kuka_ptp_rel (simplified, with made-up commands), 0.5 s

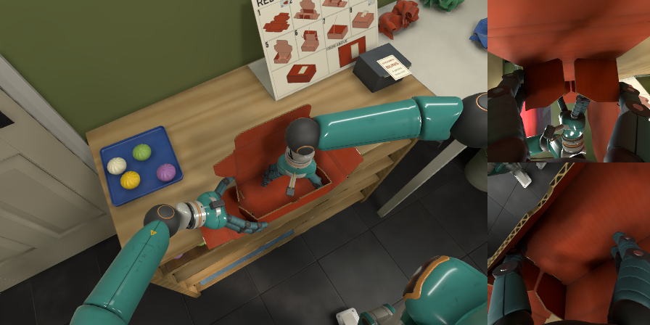R joints 92 16 -82 67 83 -78 16, 481 65 817, 0 -1 -100, 57 82 0, 126, tips 0 -74 146, 12 74 147, -12 74 146. L joints 60 72 -74 89 -29 43 -15, 473 195 835, 10 -82 -56, 99 3 13, 126, tips 0 80 142, 12 -72 147, -12 -70 147. Torso joints 468. Base. Camera 217 269 1531, 46 -13 -88, -36 -93 -5

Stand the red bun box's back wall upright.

R: PTP_REL {A1 5.23, A2 3.21, A3 2.36, A4 4.16, A5 4.43, A6 -4.25, A7 -3.51}
R: GRIP(124.4)
R: SET_thumb({thumb_x 0.0, thumb_y 0.9, thumb_z 0.9})
R: SET_index({index_x 0.0, index_y 4.4, index_z -1.8})
R: SET_middle({middle_x 0.0, middle_y -3.0, middle_z 1.0})
L: PTP_REL {A1 -0.42, A2 -0.22, A3 -0.10, A4 -0.14, A5 0.05, A6 -0.05, A7 -0.23}
L: GRIP(125.5)
L: SET_thumb({thumb_x 0.0, thumb_y 5.1, thumb_z -1.6})
L: SET_index({index_x 0.0, index_y -16.1, index_z -3.7})
L: SET_middle({middle_x 0.0, middle_y -2.0, middle_z 0.0})
SET_torso({t1 1.7})
